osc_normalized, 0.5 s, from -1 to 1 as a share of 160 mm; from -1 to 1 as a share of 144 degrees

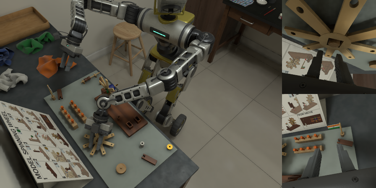R 531 -269 204, 64 0 -76, -12 -99 -10, 34. L 706 63 42, 64 19 -74, -29 96 0, 27. Base. Camera 944 473 938, -52 -36 -77, -59 81 2

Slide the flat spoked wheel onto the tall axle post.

[0.000, 0.000, 0.000, 0.000, 0.000, 0.000, 0.38, 0.055, 0.016, -0.067, 0.002, 0.000, 0.000, 0.52, 0.000, 0.000, 0.000]
